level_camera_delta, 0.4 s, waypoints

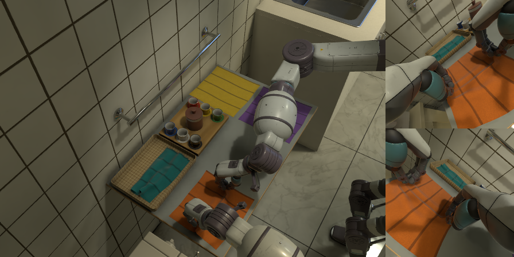R 102 1240 714, 0 100 0, -92 0 40, 0, tips 22 52 151, 30 68 153, 6 69 153. L -5 1241 568, 0 100 0, 70 0 -71, 0, tips 22 -52 151, 30 -67 153, 6 -68 153. Base. Camera 1278, -2 78 63, 100 2 0

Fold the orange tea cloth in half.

R522492482500500500515t500487502i500509502m500507502 L520491485500500500514t500513502i500491502m500492502 B500500500
